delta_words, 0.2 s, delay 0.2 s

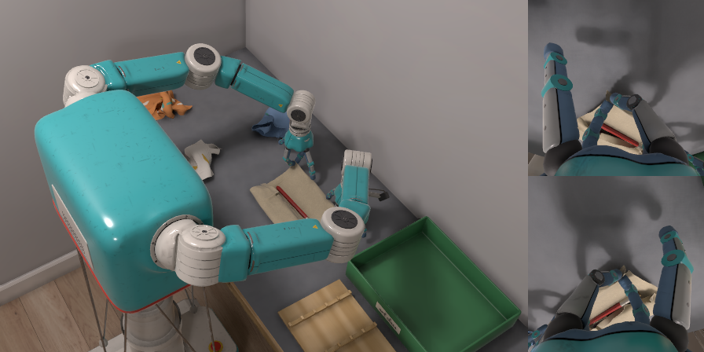R 252 1449 1107, -1 100 2, -83 0 -56, 0, tips 0 2 120, 75 0 122, 0 14 121, -76 0 122. L 125 1446 1305, 1 100 -1, 83 0 56, 0, tips 0 -2 121, 85 0 117, 0 -15 121, -75 0 122. Base. Camera 1484, 1 76 65, 100 -2 0

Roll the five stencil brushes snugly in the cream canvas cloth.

R right 9 up 13 away 6 tipaway 0t500512491i500500500m500482490r499500499 L right 9 up 14 away 6 tipaway 0t500487490i500500500m500520488r500500500 B500500500
